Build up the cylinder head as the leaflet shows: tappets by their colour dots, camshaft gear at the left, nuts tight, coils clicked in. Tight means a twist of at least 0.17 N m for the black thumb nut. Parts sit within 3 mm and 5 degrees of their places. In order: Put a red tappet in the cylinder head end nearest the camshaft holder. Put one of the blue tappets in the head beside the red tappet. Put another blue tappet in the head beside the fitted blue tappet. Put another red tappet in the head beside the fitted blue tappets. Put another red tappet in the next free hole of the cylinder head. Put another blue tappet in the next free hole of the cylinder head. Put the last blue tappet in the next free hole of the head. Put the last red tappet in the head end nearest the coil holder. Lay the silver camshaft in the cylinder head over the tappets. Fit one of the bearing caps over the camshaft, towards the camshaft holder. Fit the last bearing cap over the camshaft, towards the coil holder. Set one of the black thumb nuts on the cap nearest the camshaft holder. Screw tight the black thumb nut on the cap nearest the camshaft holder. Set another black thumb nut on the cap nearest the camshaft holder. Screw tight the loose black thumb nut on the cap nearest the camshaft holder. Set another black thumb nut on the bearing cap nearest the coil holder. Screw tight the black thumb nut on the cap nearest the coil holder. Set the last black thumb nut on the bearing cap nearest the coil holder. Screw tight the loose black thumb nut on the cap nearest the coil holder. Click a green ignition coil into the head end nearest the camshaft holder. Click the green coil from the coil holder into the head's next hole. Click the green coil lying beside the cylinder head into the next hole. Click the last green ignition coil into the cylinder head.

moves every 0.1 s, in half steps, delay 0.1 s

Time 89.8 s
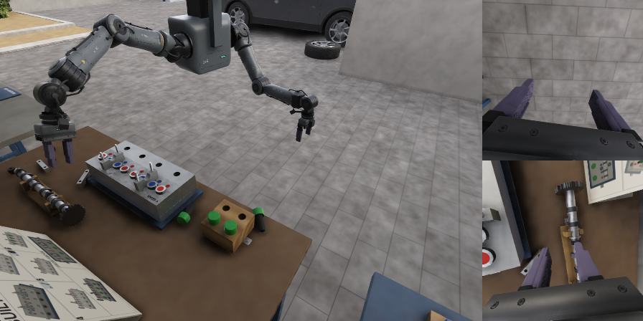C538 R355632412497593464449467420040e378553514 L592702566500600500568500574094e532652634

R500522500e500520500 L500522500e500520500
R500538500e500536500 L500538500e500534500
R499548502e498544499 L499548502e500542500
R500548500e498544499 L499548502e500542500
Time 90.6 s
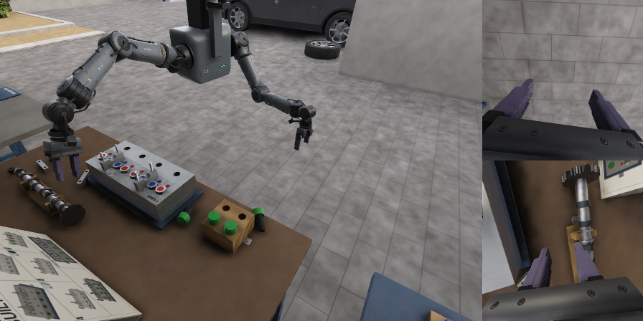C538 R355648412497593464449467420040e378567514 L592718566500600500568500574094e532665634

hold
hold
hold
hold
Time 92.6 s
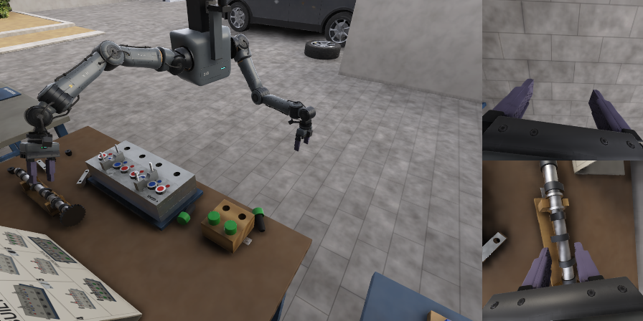C538 R331652411497586450450455426040e366577519 L592718566500600500568500574094e532668634

R491534485
R491532488
R491526488
R495516491
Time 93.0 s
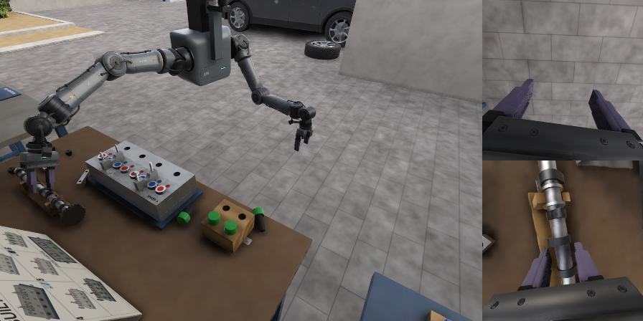C538 R330659408497586450450455426040e367586515 L592718566500600500568500574094e532668634

hold
hold
R500500500500500500460
hold
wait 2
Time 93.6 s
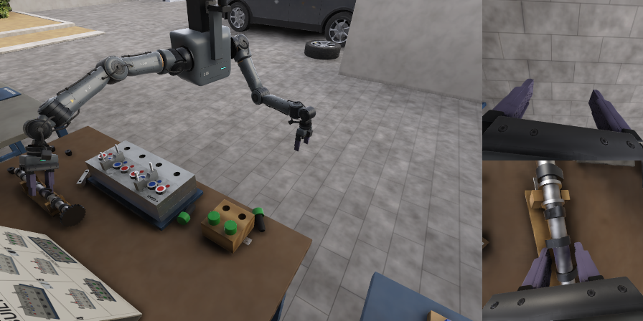C538 R329660407497586450450455426040e368590513 L592718566500600500568500574094e532668634

hold
hold
hold
R502500501
R502500501498498499500
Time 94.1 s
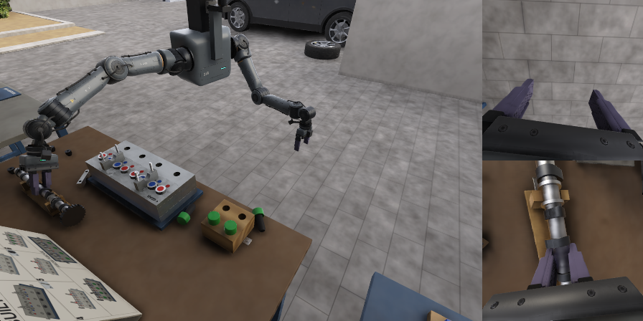C538 R329660407496586450450455426024e368590513 L592718566500600500568500574094e532668634

R502500501495496494500
R502500501493492487500
R503498500489488481500
R503498500487486480500
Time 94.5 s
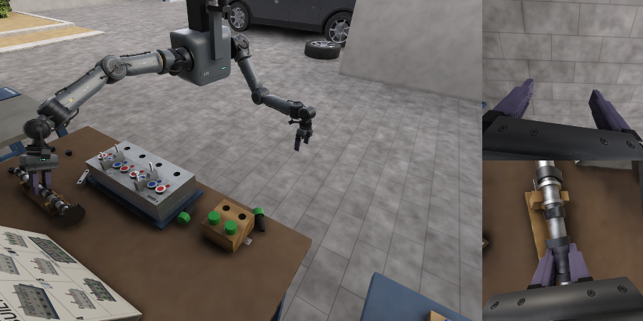C538 R329660407501585447450455426024e366590515 L592718566500600500568500574094e532668634

R503498500488488483500
R502498501491490485500
R503488500
R504474501493494490500
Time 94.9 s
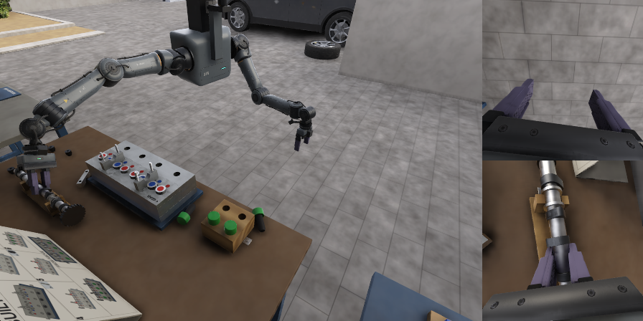C538 R329660406511581443450454426024e362593517 L592718566500600500568500574094e532668634

R504460501
R508444499
R524426498
R540418498495496494500
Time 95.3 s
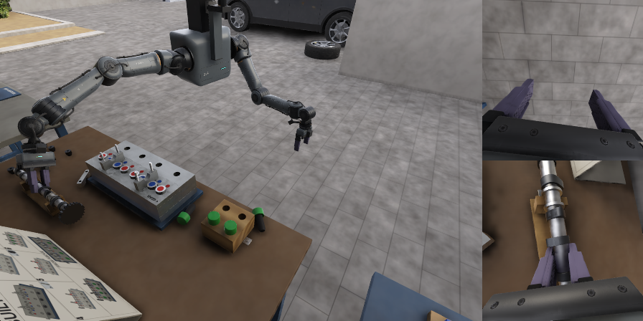C538 R330657407513581442450455426024e361592518 L592718566500600500568500574094e532668634

R558414494
R576418496495500496500
R590426498e498436526
R596438503498498493500e500450523
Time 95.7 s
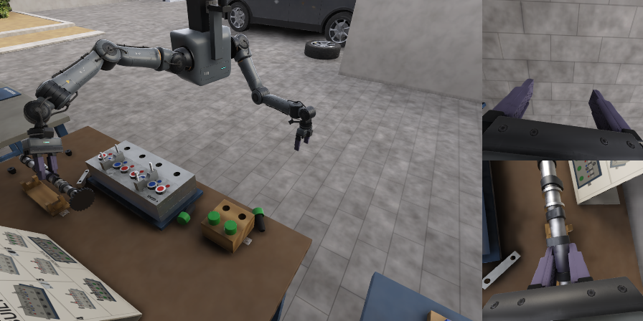C538 R343643409514581443450456425023e361575523 L592718566500600500568500574094e532668634

R596436503498498493500e508450519
R594436502e513450515
R594434499496500495500
R594436502
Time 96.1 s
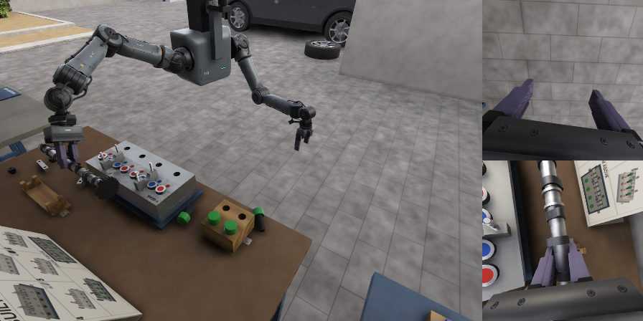C538 R364633411514582444450457425023e365563526 L592718567500600500568500574094e532668634

R596442503498498496500
R598448504
R600460504498498496500
R600478501499500494500
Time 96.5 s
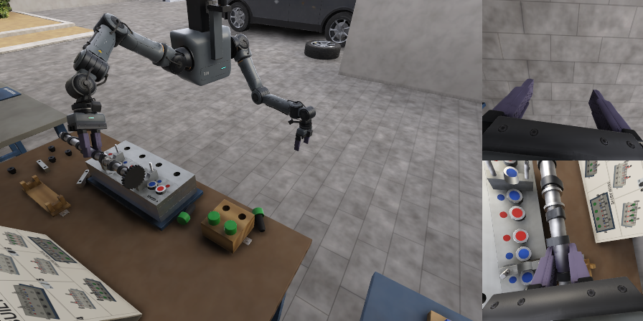C538 R386623412514583445449458424023e372554527 L592718567500600500568500574094e532668634

R587510502
R567534501
R536542502
R511532499
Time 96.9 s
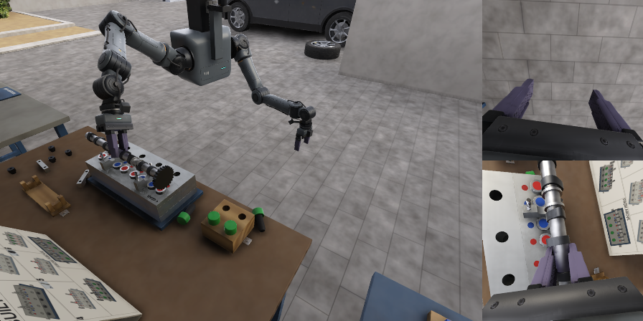C538 R405627413514583446449460424023e378553524 L592718566500600500568500574094e532668634

R499512494
L498500493
hold
hold
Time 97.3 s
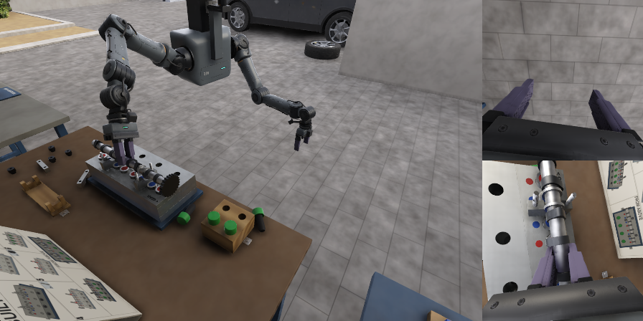C538 R406633414514583446449460424023e378555523 L592718567500600500568500574094e532668634

hold
R500488497495500494500
R499490494
R499494494492500494500
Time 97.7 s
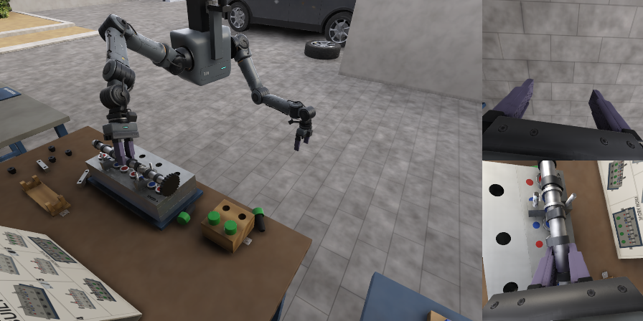C538 R407633414515583446449460424023e377555523 L592718567500600500568500574094e532668634

R499500494
R501502496
R501504496496500495500
R500504493
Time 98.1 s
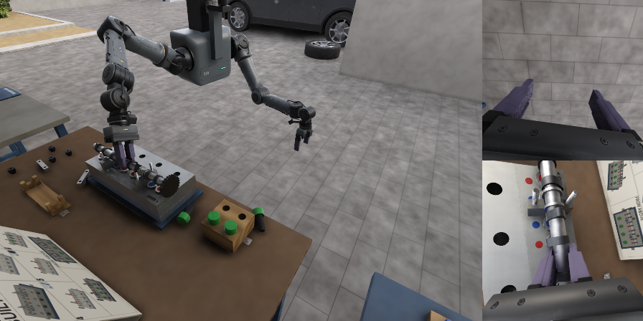C538 R407636414516582445448459425023e376557523 L592718567500600500568500574094e532668634

R499504494
hold
R500494497
hold
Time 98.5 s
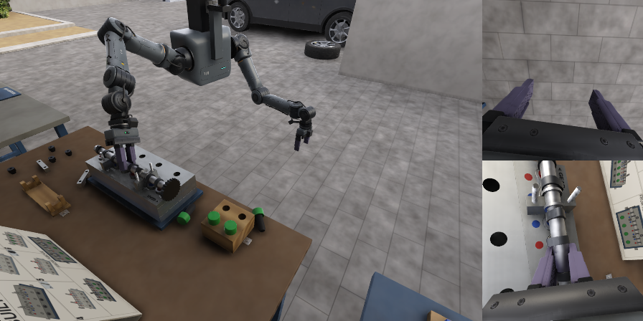C538 R407638413515582445448459425024e376558522 L592718566500600500568500574094e532668634

hold
R499500494498500496516
hold
hold
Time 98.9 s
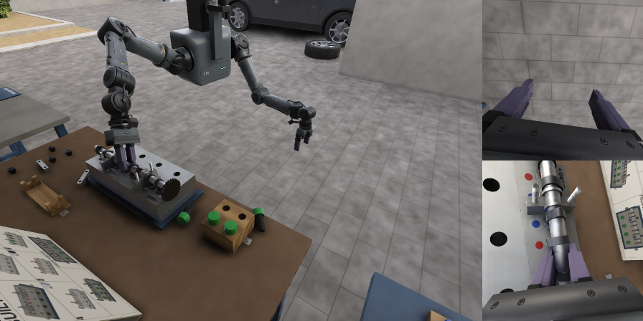C538 R407638413515582445449459424023e377558522 L592718566500600500568500574094e532668634

hold
hold
hold
R500494507
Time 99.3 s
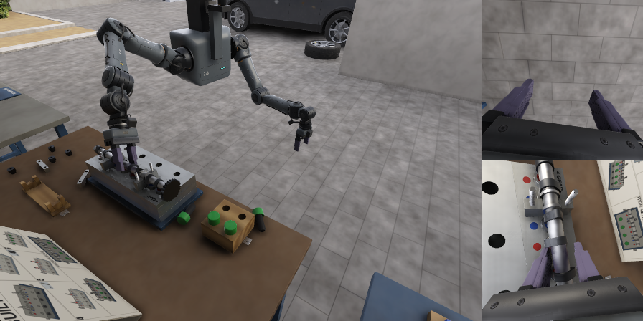C538 R407637412516582444448459425039e376558522 L592718566500600500568500574094e532668634

R501472516
R497454520500502500540
R490444520502506501540
R468444518506514502540
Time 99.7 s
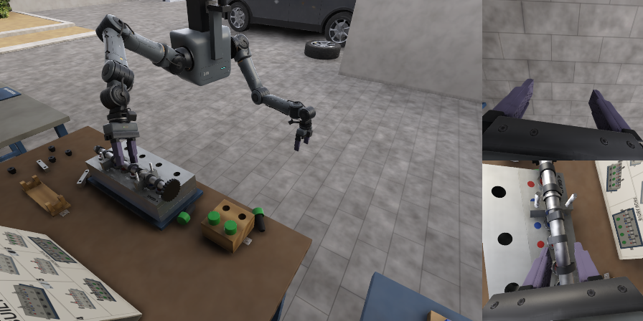C538 R407632415516581444448459425039e374555525 L592718566500600500568500574094e532668634

R444450520509524502540
R429460521512532501540
R423464521513534503537
R423474524513534503500
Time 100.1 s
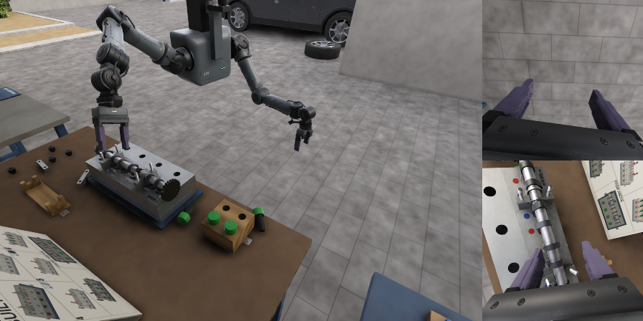C538 R396621420506585447436463433071e375549530 L592718566500600500568500574094e532668634

R425486523513534500500
R425502523513534500500
R426510524513534500500
R426516524512534497500
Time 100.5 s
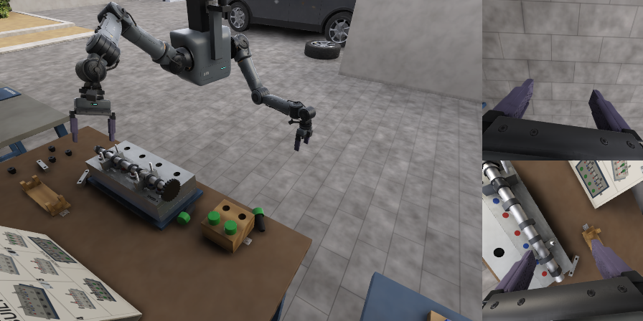C538 R379618425493590456420469448094e376547532 L592718566500600500568500574094e532668634

R428518525511534496500
R428520525511534496500
R429522523511534496500
R430528522512534494500
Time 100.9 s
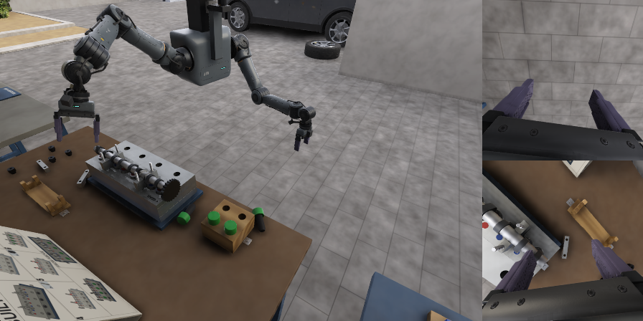C538 R362622430486593467408475469094e375549530 L592718566500600500568500574094e532668634

R430532522510534493500
R432536523510532493500
R430540525509534492500
R432542523508534493500
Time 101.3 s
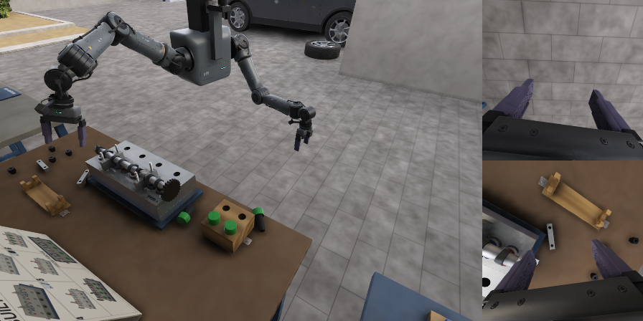C538 R347628435484596479402482492094e374555526 L592718566500600500568500574094e532668634

R435542523506534492500
R436542521507534490500
R436540521506534489500
R434540520506534489500
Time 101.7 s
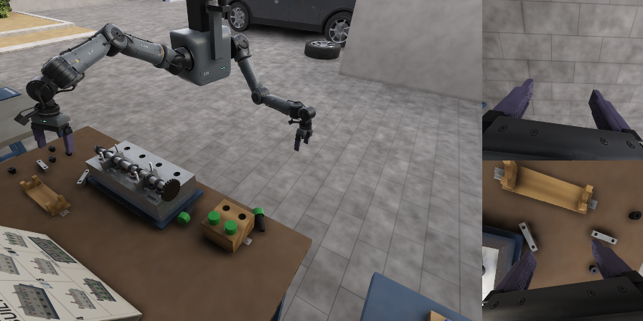C538 R332638440487598489402489517094e372565520 L592718566500600500568500574094e532668634

R434542520504532488500
R436544521503532490500
R437542520503534490500
R438542518505534491500
